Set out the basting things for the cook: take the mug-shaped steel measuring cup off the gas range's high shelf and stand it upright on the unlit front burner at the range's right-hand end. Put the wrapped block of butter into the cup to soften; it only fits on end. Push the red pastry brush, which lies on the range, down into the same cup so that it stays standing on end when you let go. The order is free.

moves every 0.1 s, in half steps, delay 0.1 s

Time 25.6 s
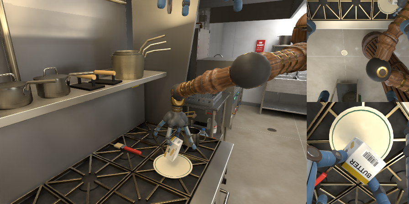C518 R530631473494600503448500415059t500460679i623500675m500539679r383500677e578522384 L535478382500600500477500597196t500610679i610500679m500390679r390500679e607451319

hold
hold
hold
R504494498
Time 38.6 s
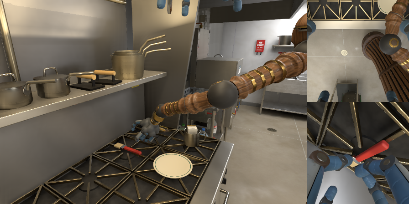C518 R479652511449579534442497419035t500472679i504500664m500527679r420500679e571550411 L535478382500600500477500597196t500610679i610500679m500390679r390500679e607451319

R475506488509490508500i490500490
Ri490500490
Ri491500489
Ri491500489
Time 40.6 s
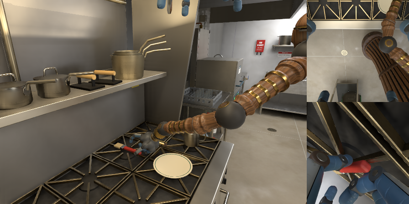C518 R478671506443574535448500415035t500472679i475500626m500527679r420500679e580569411 L535478382500600500477500597196t500610679i610500679m500390679r390500679e607451319

hold
Rt500506500m500496500
Rt500504500m500496500
Rm500496500
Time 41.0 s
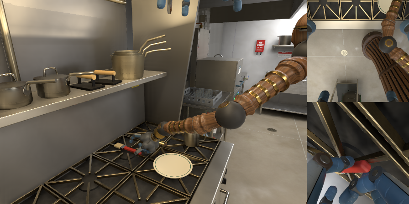C518 R478671506443574535448500415027t500478679i475500626m500524679r420500679e580569411 L535478382500600500477500597196t500610679i610500679m500390679r390500679e607452319

Rm500496500
Rm500496500
Rt500501499m500496500
hold
Rt500503498m500496500
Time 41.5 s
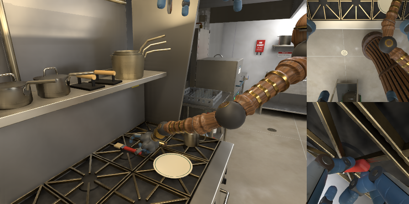C518 R478671506443574535448500415021t500479679i475500626m500520680r420500679e580569411 L535478382500600500477500597196t500610679i610500679m500390679r390500679e607452319

Rt500504498
R505498499500502500500t500505497m501496499
Rm501494498
R504498498500500500500
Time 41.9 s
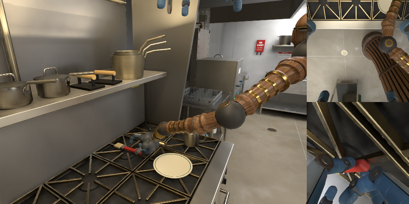C518 R478671506443574535447500415020t500480679i475500626m500520681r420500679e579569411 L535478382500600500477500597196t500610679i610500679m500390679r390500679e607452319

R503496499
R504484500499500497500
R505470499497500494500
R505452496493500489500
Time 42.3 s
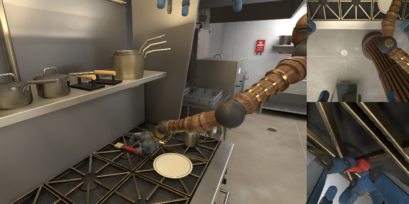C518 R479669506444575535448500415020t500480678i475500626m501520682r420500679e579568411 L535478382500600500477500597196t500610679i610500679m500390679r390500679e607452319

R505438496488500481500
R507428495485500475500
R509422496482500471500
R509420496480500467500
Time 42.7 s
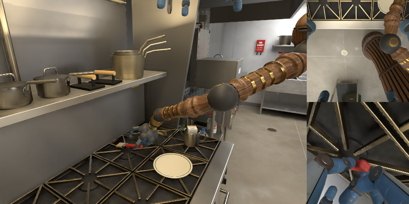C518 R480657504456585527448500415020t500481678i475500626m501520682r420500679e571551412 L535478382500600500477500597196t500610679i610500679m500390679r390500679e607451319

R508420498481500466500
R508422498481500466500
R509426496480500467500
R510426499482500471500
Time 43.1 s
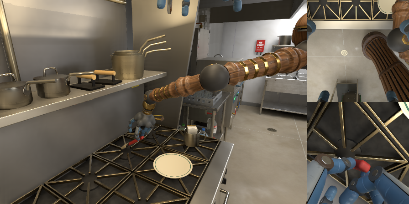C518 R482641503478597513448500415020t500481678i475500626m501520682r420500679e564534420 L535478382500600500477500597196t500610679i610500679m500390679r390500679e607451319

R508424498486500476500
R508422498491500483500
R509422496494500490500
R506430497496500495500
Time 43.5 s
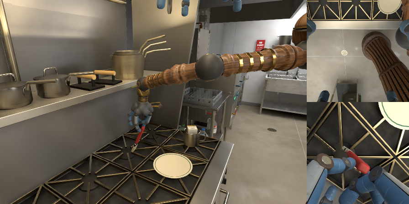C518 R484625503493600505448500415020t500481678i475500625m501520682r420500679e561525428 L535478382500600500477500597196t500610679i610500679m500390679r390500679e607451319

R505444496
R504470498t500497502
hold
Rt500497502
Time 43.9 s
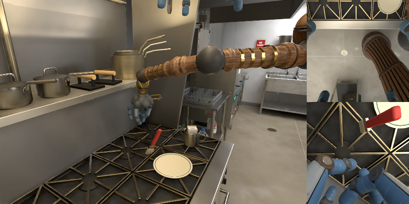C518 R484616502494600504448500415013t500482678i475500625m501514679r420500679e561519428 L535478382500600500477500597196t500610679i610500679m500390679r390500679e607451319

hold
hold
hold
hold
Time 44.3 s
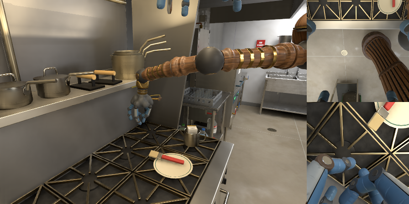C518 R484616503494600503448500415014t500480679i475500625m501514679r420500679e561519428 L535478382500600500477500597196t500610679i610500679m500390679r390500679e607451319

hold
R504496498
hold
hold
hold
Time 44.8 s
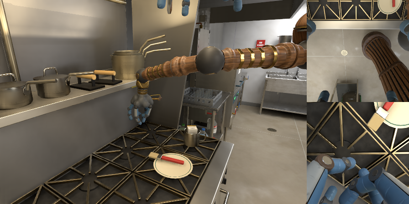C518 R484616502494600503448500415014t500480679i475500625m501514679r420500679e561519428 L535478382500600500477500597196t500610679i610500679m500390679r390500679e607451319

hold
Rt500495499m499504500
hold
Rt500494500
Rt500496501m500504500
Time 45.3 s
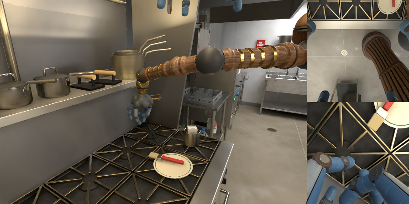C518 R484616502494600503448500415020t500477678i475500625m500517679r420500679e561519428 L535478382500600500477500597196t500610679i610500679m500390679r390500679e607451319

Rm500504500
Rm500504500
Rm500504500
Rm500504500
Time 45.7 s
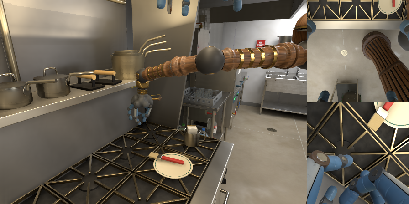C518 R484616502494600503448500415028t500473679i475500625m500521679r420500679e561519428 L535478382500600500477500597196t500610679i610500679m500390679r390500679e607451319

Rm500504500
Rm500504500
hold
hold
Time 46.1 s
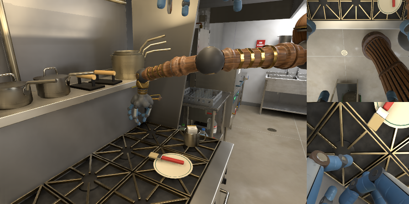C518 R484616502494600503448500415033t500473679i475500625m500525679r420500679e561519428 L535478382500600500477500597196t500610679i610500679m500390679r390500679e607451319

R526508487502498504500
R551520476504496509500
R569530466506494513500
R581536461508494514500
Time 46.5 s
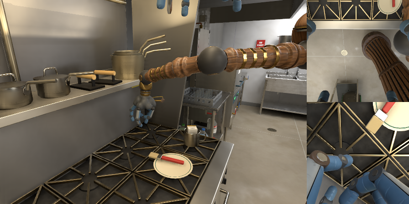C518 R487618501492600504449499414034t500473679i475500625m500527679r420500679e562518421 L535478382500600500477500597196t500610679i610500679m500390679r390500679e607451319

R589540459510492515500
R590544460510492515500
R590548460510494515500
R589552462508494514500
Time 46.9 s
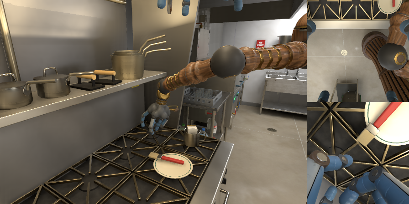C518 R506628492478597510455499411034t500473679i475500625m500527679r420500679e568518401 L535478382500600500477500597196t500610679i610500679m500390679r390500679e607451319

R587556463508492514500e539554437
R584558463508492514500
R581556464508494514500
R576554466506494513500
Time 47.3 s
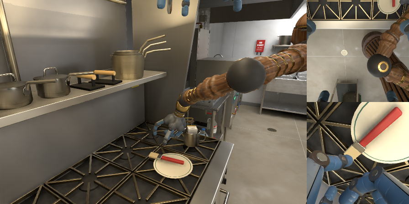C518 R525640484466593514460499408035t500473679i475500625m500527679r420500679e578528385 L535478382500600500477500597196t500610679i610500679m500390679r390500679e607451319

R566548471505494512500
R553538477504496509500
R530520488503498506500
hold
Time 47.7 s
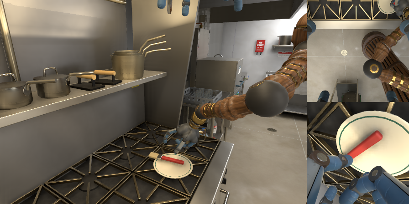C518 R539651478457589517464500407035t500473679i475500625m500527679r420500679e589543375 L535478382500600500477500597196t500610679i610500679m500390679r390500679e607451319

hold
hold
hold
hold
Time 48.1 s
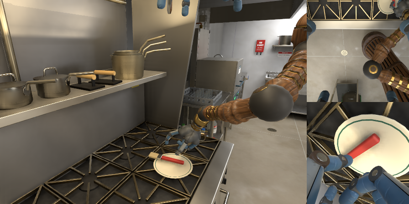C518 R539652478456588517464500407035t500473679i475500625m500527679r420500679e590545374 L535478382500600500477500597196t500610679i610500679m500390679r390500679e607451319

hold
R503498499
hold
hold
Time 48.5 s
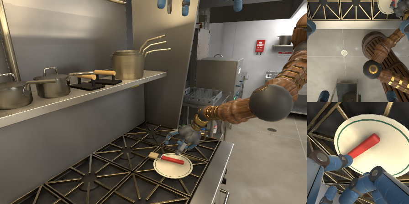C518 R539652478456588517464500407035t500473679i475500625m500527679r420500679e590544374 L535478382500600500477500597196t500610679i610500679m500390679r390500679e607451319

R509518501500498500500
R516538500
R518550501500498500500
R516552500500496500500
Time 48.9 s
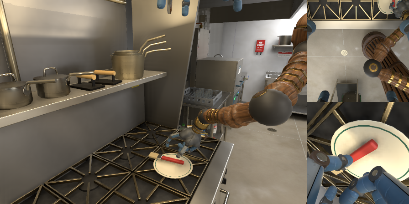C518 R541657478456588517465500406035t500473679i475500625m500527679r420500679e591548374 L535478382500600500477500597196t500610679i610500679m500390679r390500679e607451319

R512548500
R507538500
R505528499
R504516498
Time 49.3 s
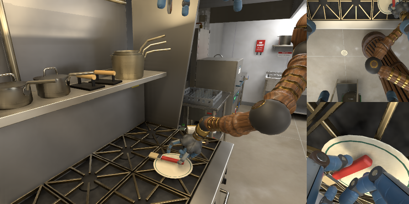C518 R543668478456588516466500406035t500473679i475500625m500527679r420500679e594557376 L535478382500600500477500597196t500610679i610500679m500390679r390500679e607451319

R504506498
R503500499
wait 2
Rt500505501m500496500
hold
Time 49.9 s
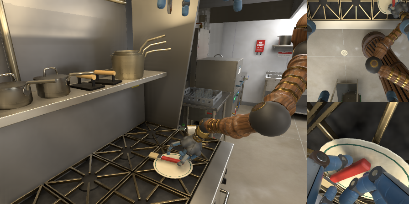C518 R543670478456588516466500406035t500473679i475500625m500527679r420500679e594559377 L535478382500600500477500597196t500610679i610500679m500390679r390500679e607451319

Rt500506500m500496500
Rm500496500
Rm500496500
Rm500496500
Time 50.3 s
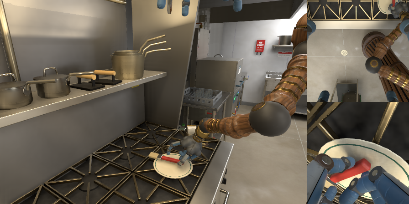C518 R543670478456588516466500406024t500479679i475500625m500523679r420500679e594559377 L535478382500600500477500597196t500610679i610500679m500390679r390500679e607451319

Rm500496500
Rt500502499
Rt500503498m499496500
Rt500504498
Rt500504497
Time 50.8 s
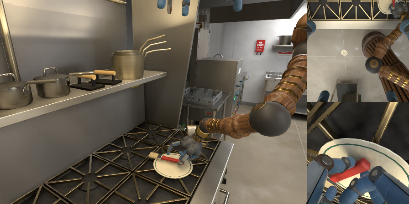C518 R543669478456588516466500406021t500480679i475500625m500520681r420500679e594559377 L535478382500600500477500597196t500610679i610500679m500390679r390500679e607451319

Rm500494498
R503496499t500504498m500493497
R503488499
R502478501498500499500
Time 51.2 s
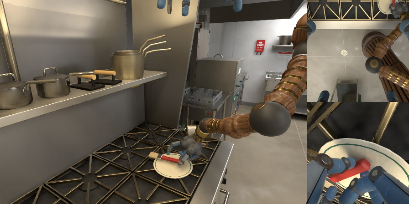C518 R543669478456588516467500406020t500480678i475500625m500520681r420500679e594558377 L535478382500600500477500597196t500610679i610500679m500390679r390500679e607451319

R497466501498500496500
R495456501497500494500
R489446503496500491500e464440509
R485440505495500488500e459432515
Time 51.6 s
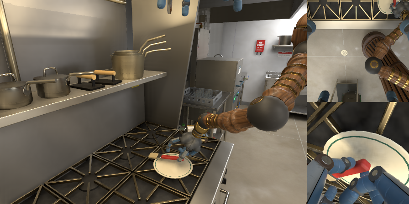C518 R542663478458590514467500406020t500480679i475500625m500519681r420500679e591553377 L535478382500600500477500597196t500610679i610500679m500390679r390500679e607451319

R480436507495500485500e458428520
R476434509495500485500e459424522
R472432509495500485500e463426524
R468434511495500485500
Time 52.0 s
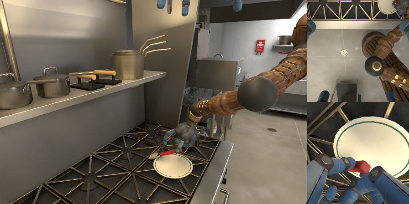C518 R538649480467594511467500406020t500480679i475500625m500519681r420500679e582537381 L535478382500600500477500597196t500610679i610500679m500390679r390500679e607451319

R465438512496500484500
R460442513496500484500
R456446516495500485500
R454448515494500487500
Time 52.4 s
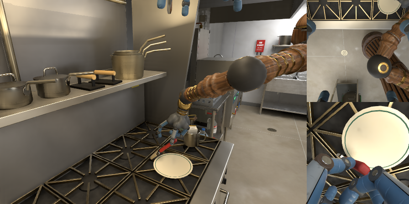C518 R530636483479597508466500406020t500480679i475500625m500520681r420500679e576524387 L535478382500600500477500597196t500610679i610500679m500390679r390500679e607451319

R456450516495500488500
R456452516497500489500
R459452515496500491500
R463448511497500494500
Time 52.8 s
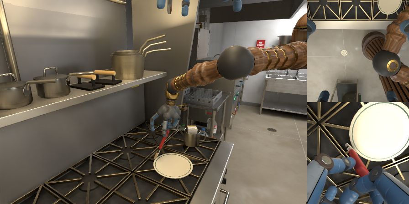C518 R519626487489599504466500406020t500480679i475500625m500520681r420500679e571517396 L535478382500600500477500597196t500610679i610500679m500390679r390500679e607451319

R472446509499500495500
R481446505
R489454503
R495462501
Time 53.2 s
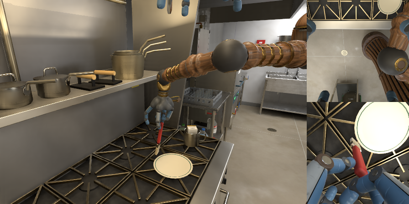C518 R513615489494600502466500406020t500480679i475500625m500520681r420500679e568512401 L535478382500600500477500597196t500610679i610500679m500390679r390500679e607451319

R500478500
hold
hold
hold
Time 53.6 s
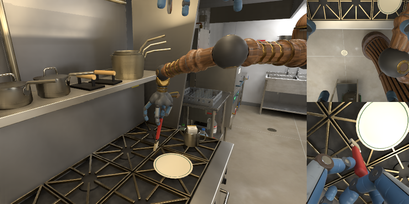C518 R511610489493600502466500406020t500480679i475500625m500520681r420500679e568510402 L535478382500600500477500597196t500610679i610500679m500390679r390500679e607451319

hold
R504496498500500500500
R505496499
R516488505500508500500
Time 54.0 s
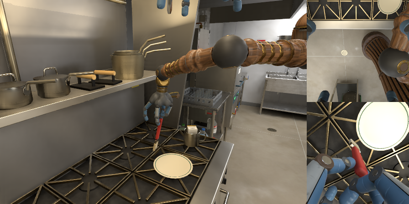C518 R511610489493600502466500406020t500480679i475500625m500520681r420500679e568510402 L535478382500600500477500597196t500610679i610500679m500390679r390500679e607451319

R528480512500516500500
R535476516500520500500
R538474518499522502500
R545470522499526502500
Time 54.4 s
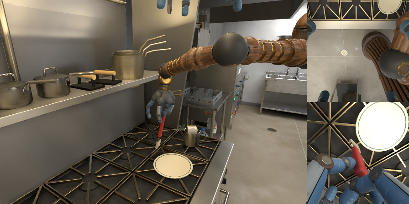C518 R516607492494600503457500410020t500480679i475500625m500520681r420500679e568508401 L535478382500600500477500597196t500610679i610500679m500390679r390500679e607451319

R552468526500530500500
R557464526500534500500
R557464526500534500500
R557466529500534500500
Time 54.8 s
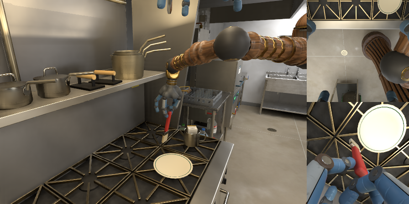C518 R526601498493600504437499422020t500480679i475500625m500520681r420500679e569503401 L535478382500600500477500597196t500610679i610500679m500390679r390500679e607451319

R559470530498534499500
R562474529498534499500
R561478531500534500500
R561482531500534500500
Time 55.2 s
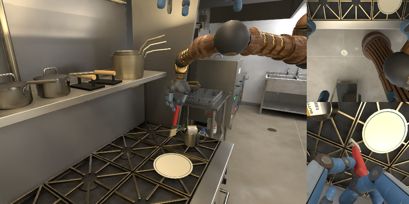C518 R539594504494600505419498441020t500480679i475500625m500520681r420500679e569499403 L535478382500600500477500597196t500610679i610500679m500390679r390500679e607451319

R563486530500534500500
R563488530500534500500
R562490532500534500500
R561492531500534500500
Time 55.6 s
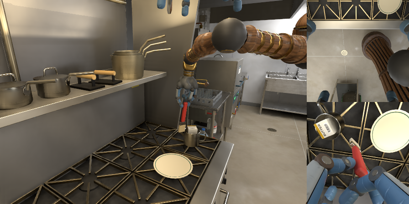C518 R552592512494600506406497465020t500480679i475500625m500520681r420500679e567497407 L535478382500600500477500597196t500610679i610500679m500390679r390500679e607452319

R559492530500532500500
R553492524500526500500
R546494520500522500500
R538494518500520500500
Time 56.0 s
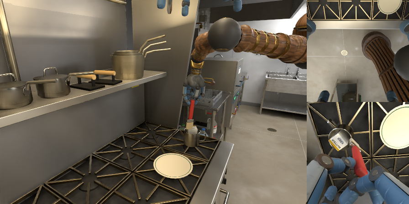C518 R565590519495600507401496488020t500480679i475500625m500520681r420500679e566496413 L535478382500600500477500597196t500610679i610500679m500390679r390500679e607452319

R533494515500518500500
R521496508501510498500
hold
R504498498500500500500
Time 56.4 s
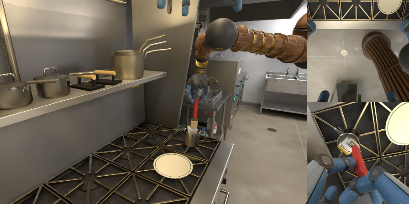C518 R571590522496600507400496501020t500480679i475500625m500520681r420500679e565496416 L535478382500600500477500597196t500610679i610500679m500390679r390500679e607452319

hold
R504498498
R505506499
R507516500500500504500
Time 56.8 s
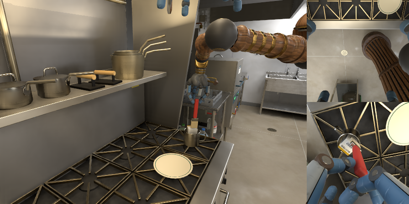C518 R571590522496600507400496501020t500480679i475500625m500520681r420500679e565496416 L535478382500600500477500597196t500610679i610500679m500390679r390500679e607452319

R506522501500500507500
R506520506
R506516513501500503500
R505512519
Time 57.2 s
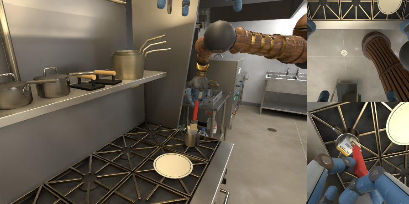C518 R572595523494600507400494501020t500480679i475500625m500520681r420500679e564498418 L535478382500600500477500597196t500610679i610500679m500390679r390500679e607452319

R503510523
R504510521
R504518514
R503526506
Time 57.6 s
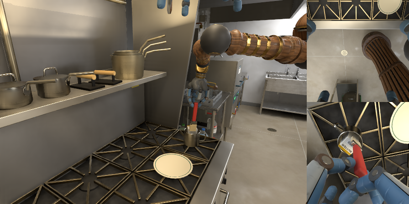C518 R572598528493600507400493501020t500480679i475500625m500520681r420500679e562500424 L535478382500600500477500597196t500610679i610500679m500390679r390500679e607452319

R503530502
R504534498
R504538498
R504538498
